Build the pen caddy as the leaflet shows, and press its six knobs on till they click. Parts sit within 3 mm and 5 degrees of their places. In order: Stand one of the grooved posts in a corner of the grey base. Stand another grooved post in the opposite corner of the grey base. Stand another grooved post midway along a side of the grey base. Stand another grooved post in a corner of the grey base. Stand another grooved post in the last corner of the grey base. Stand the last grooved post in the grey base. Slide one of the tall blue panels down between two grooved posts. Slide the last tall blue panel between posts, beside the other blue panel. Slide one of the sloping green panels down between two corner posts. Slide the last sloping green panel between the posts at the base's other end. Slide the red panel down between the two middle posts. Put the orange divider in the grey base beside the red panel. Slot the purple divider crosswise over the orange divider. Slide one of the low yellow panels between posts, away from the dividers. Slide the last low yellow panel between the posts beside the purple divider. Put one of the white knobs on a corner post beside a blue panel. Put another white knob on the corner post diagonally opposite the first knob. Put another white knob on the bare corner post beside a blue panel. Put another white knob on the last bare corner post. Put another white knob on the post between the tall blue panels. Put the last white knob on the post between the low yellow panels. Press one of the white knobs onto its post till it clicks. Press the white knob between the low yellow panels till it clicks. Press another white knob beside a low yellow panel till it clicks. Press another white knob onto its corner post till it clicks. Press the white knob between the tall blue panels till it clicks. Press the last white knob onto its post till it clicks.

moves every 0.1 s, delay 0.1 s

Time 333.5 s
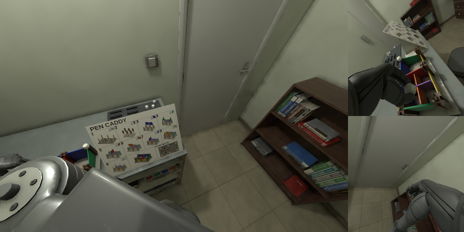C548 R610529314500600500539500592081t513490603i518589604m503590605r489590602l476588586e610502220 L347631288500600500423500436017t512476604i520446605m505448605r492464547l482465543e381557238 E523549

B500495514
hold
hold
hold
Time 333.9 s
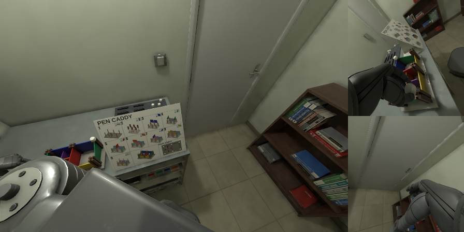C548 R609529314500600500539500592081t513490603i518589604m503590605r489590602l476588586e610502220 L346631288500600500423500436017t513477604i520446605m505448605r492464547l482465543e381557237 E523549

hold
hold
hold
hold
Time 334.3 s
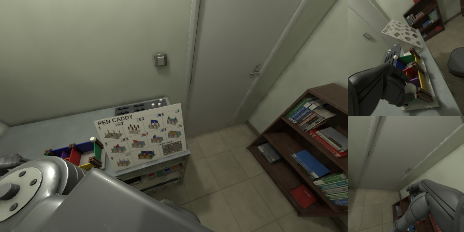C548 R610529314500600500539500592081t513490603i518589604m503590605r489590602l476588586e611502219 L347631287500600500423500436017t513477604i520446605m505448605r492464547l482465543e382557237 E523549

hold
hold
L501505501
L502511503
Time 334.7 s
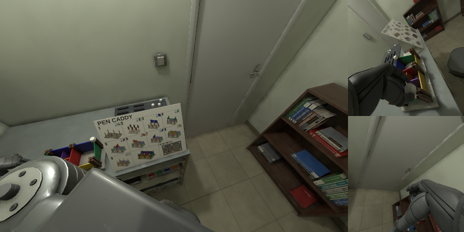C548 R609529314500600500539500592081t513490603i518589604m503590605r489590602l476588586e610502219 L347631287500600500423500436017t513477604i520446605m505448605r492464547l482465543e381557237 E523549

L502514503
L502514502
L501510500
hold
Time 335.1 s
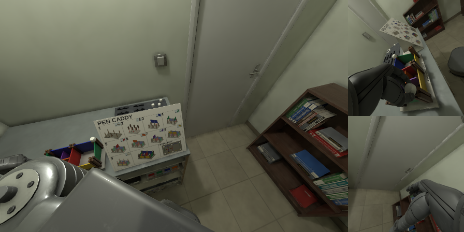C548 R609529314500600500539500592081t513490603i518589604m503590605r489590602l476588586e610502220 L347635289500600500423500436017t513477604i520446605m505448605r492464547l482465543e381560238 E523549

hold
hold
hold
L501500500502501500500
L500502500
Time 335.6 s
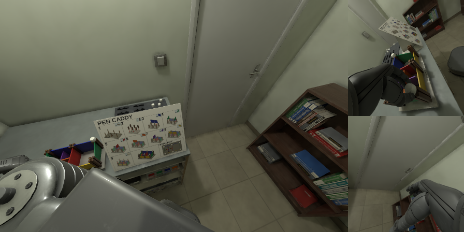C548 R609529314500600500539500592081t513490603i518589604m503590605r489590602l476588586e610502219 L347637289500600500423500436017t513477604i520446605m505448605r492464547l482465543e381561239 E523549

L500504500502501499500
L500505500
L500505499
L501504500
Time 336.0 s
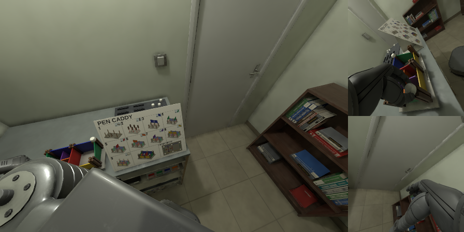C548 R609529314500600500539500592081t513490603i518589604m503590605r489590602l476588586e610502219 L347638289501600502423502437017t513477604i520446605m505448605r492464547l482465543e381562239 E523549

hold
hold
L500500499
hold
